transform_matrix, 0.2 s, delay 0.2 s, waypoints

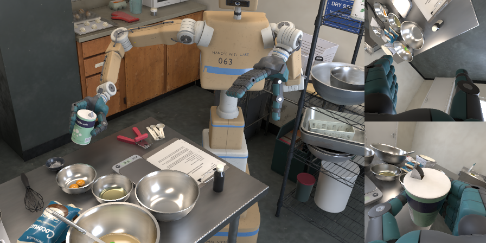R 500 -693 149, 95 -23 -20, -16 -93 32, 71, tips 0 -51 180, 43 46 184, 14 46 184, -14 46 184, -43 46 184. L 704 2 412, 48 -42 -77, -4 86 -50, 156, tips 0 97 180, 43 -93 183, 14 -93 183, -14 -93 183, -43 -93 183. Camera 1987 -273 1113, -85 1 -53, -1 100 3
right matrix: 0.257 -0.157 0.954 0.500 0.273 -0.935 -0.227 -0.693 0.927 0.319 -0.198 0.149; gripper: 0.071; thumb: 0.000 -0.051 0.180; index: 0.043 0.046 0.184; middle: 0.014 0.046 0.184; ring: -0.014 0.046 0.184; little: -0.043 0.046 0.184
left matrix: -0.878 -0.043 0.477 0.704 -0.273 0.864 -0.424 0.002 -0.394 -0.502 -0.770 0.412; gripper: 0.156; thumb: 0.000 0.097 0.180; index: 0.043 -0.093 0.183; middle: 0.014 -0.093 0.183; ring: -0.014 -0.093 0.183; little: -0.043 -0.093 0.183

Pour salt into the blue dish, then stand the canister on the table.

right matrix: 0.267 -0.219 0.938 0.484 0.074 -0.966 -0.247 -0.629 0.961 0.136 -0.242 0.135; gripper: 0.057; thumb: 0.000 -0.028 0.177; index: 0.043 0.036 0.182; middle: 0.014 0.036 0.182; ring: -0.014 0.036 0.182; little: -0.043 0.036 0.182
left matrix: -0.877 -0.048 0.477 0.704 -0.277 0.863 -0.423 0.002 -0.392 -0.503 -0.771 0.412; index: 0.043 -0.094 0.183; middle: 0.014 -0.094 0.183; ring: -0.014 -0.094 0.183; little: -0.043 -0.094 0.183
